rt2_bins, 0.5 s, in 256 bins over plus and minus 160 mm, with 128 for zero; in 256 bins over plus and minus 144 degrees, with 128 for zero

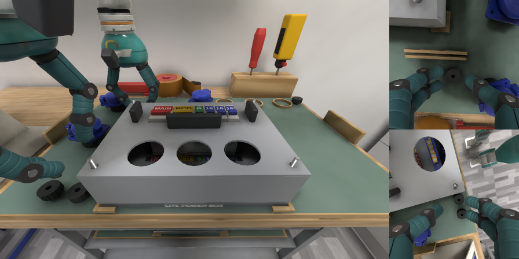R 312 143 106, -1 -1 -100, -97 23 1, 32, tips 0 -25 145, 12 24 146, -12 24 146. L 531 142 48, 0 0 -100, 0 100 0, 32, tips 0 25 146, 12 -24 146, -12 -24 146. Base. Head 0 37. Camera 194 0 216, 80 0 -60, 0 -100 0

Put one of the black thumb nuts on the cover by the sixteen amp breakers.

0 124 138 86 128 128 127 190 128 128 128 128 128 128 128 128 128 128 128 128 128 128 128 189 128 128 128 128 128 128 128 128 128 128 128 128 128 128
